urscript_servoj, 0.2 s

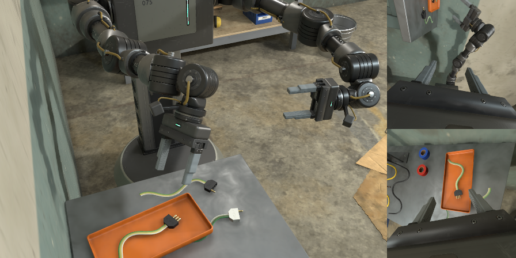R joints 88 -6 -28 26 -30 -95 -71, 800 -190 155, 37 -44 -82, -89 -42 -18, 80. L joints 86 27 -90 37 -47 91 -53, 665 185 153, -17 -98 2, -2 3 100, 70. Torso joints 589. Camera 1428 -352 809, -73 25 -64, 34 94 -2
servoj([1.5277, -0.0976, -0.4866, 0.4514, -0.5237, -1.6620, -1.2359]) # right
rq_move(70) # right
servoj([1.4945, 0.4745, -1.5719, 0.6394, -0.8208, 1.5840, -0.9237]) # left
rq_move(92) # left
set_torso([0.589])

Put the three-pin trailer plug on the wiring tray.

servoj([1.5505, -0.1054, -0.4738, 0.4410, -0.5249, -1.6795, -1.2428]) # right
